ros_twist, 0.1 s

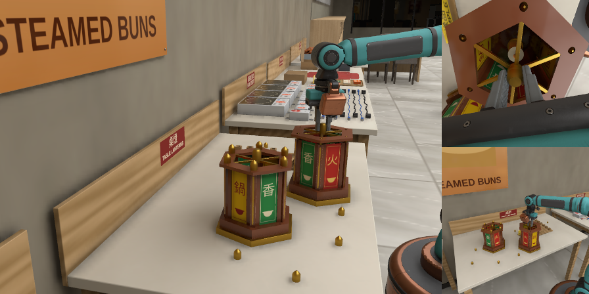R 559 211 228, 0 0 -100, -92 -40 0, 23. Camera 417 1602 580, 32 -90 -29, -94 -33 0

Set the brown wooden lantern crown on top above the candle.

twist: {linear: {x: 0.001, y: 0.001, z: -0.019}, angular: {x: 0.00, y: 0.00, z: 0.00}}
gripper: {position: 0.000}
